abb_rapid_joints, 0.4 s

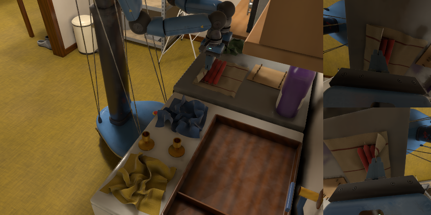R joints -19 13 89 1 -104 -70, 479 -72 920, -4 0 -100, -100 1 4, 2. L joints -22 14 87 1 -104 -68, 480 50 920, -5 0 -100, 100 -1 -5, 2. Torso joints 796. Base. Camera 757 -1108 1610, -33 66 -67, 89 45 0
T_ROB_R: MoveAbsJ [-19.4,12.5,89.2,0.9,-104.1,-69.7], vmax, fine, tool0;
T_ROB_R: g_MoveTo 1.8;
T_ROB_L: MoveAbsJ [-22.1,14.2,86.9,0.8,-103.8,-68.3], vmax, fine, tool0;
T_ROB_L: g_MoveTo 1.7;
Set_torso [796.4];
Set_base [0.0,0.0,0.0];

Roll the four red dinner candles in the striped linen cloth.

T_ROB_R: MoveAbsJ [-17.1,20.9,73.3,3.5,-104.5,-71.7], vmax, fine, tool0;
T_ROB_R: g_MoveTo 2.9;
T_ROB_L: MoveAbsJ [-19.7,22.5,70.9,3.7,-103.7,-70.3], vmax, fine, tool0;
T_ROB_L: g_MoveTo 2.8;
Set_base [0.0,0.1,0.0];
